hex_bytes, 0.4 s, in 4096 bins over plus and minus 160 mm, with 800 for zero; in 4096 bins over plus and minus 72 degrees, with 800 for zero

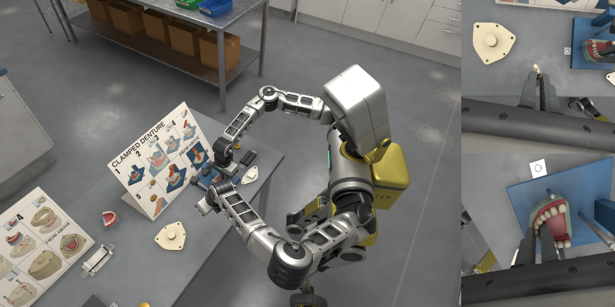R -35 1028 714, 1 100 -1, -81 2 59, 9. L -93 914 525, -30 91 30, 70 0 71, 8. Base. Camera 1087, -1 77 64, 100 1 0

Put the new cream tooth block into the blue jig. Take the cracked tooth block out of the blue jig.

8007FF817800800800CE5800800800800800800FF7800800800
